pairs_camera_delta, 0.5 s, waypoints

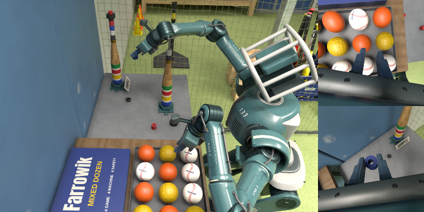R -111 -244 1217, -66 32 69, 43 -58 69, 26. L 72 148 950, -42 58 70, 34 -62 71, 24. Base. Camera 1030, 2 -75 -66

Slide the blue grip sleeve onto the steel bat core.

R: position x=+151 y=-130 z=-22 rotation rx=+0.3 ry=-13.3 rz=-12.2 grip=-26 | L: position x=+0 y=+0 z=+0 | base forward=+0 left=+0 turn_left=+0.0
